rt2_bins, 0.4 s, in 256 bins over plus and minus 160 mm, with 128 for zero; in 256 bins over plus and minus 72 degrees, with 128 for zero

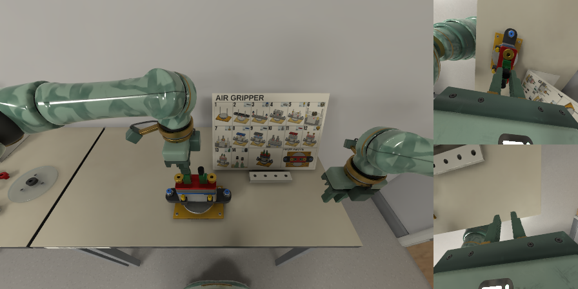R 338 -321 142, 0 0 -100, 1 -100 0, 23. L 387 81 226, 0 0 -100, 100 0 0, 16. Base. Head 0 48. Camera 131 0 593, 67 0 -74, 0 -100 0

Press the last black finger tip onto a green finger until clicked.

0 128 128 128 128 128 128 203 128 128 122 128 128 128 255 128 128 128 128 128
